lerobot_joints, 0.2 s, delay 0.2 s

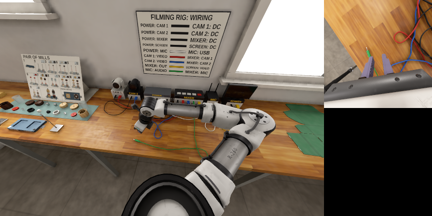R joints 50 94 -91 135 87 -68 16, 594 167 938, 13 30 -95, 94 -35 1, 23. Torso joints 664. Base. Camera 251 10 1459, 71 8 -70, 12 -99 0
{"j1.pos": 50.3, "j2.pos": 94.5, "j3.pos": -90.8, "j4.pos": 134.9, "j5.pos": 86.7, "j6.pos": -68.3, "j7.pos": 16.0, "grip.pos": 21, "t1.pos": 663.7, "forward.pos": 0.0, "left.pos": 0.0, "turn_left.pos": 0.0}

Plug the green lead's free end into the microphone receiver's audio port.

{"j1.pos": 45.5, "j2.pos": 93.6, "j3.pos": -92.3, "j4.pos": 136.7, "j5.pos": 85.4, "j6.pos": -67.6, "j7.pos": 15.7, "grip.pos": 21, "t1.pos": 662.1, "forward.pos": 0.2, "left.pos": 0.0, "turn_left.pos": 0.0}
